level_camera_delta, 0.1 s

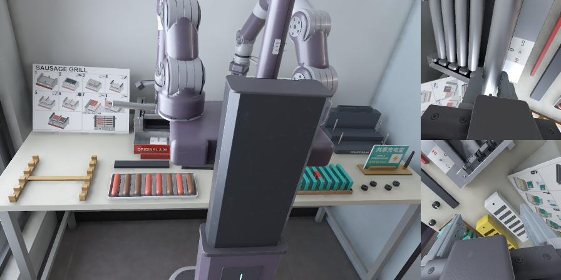R 170 511 1230, 0 100 1, 39 -1 92, 94. L -153 589 1144, -15 92 35, 10 37 -92, 27. Base. Camera 1610, 6 53 84, 99 -10 0

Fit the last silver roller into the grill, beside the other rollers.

R500500500 L551504528509502496473 B500500500
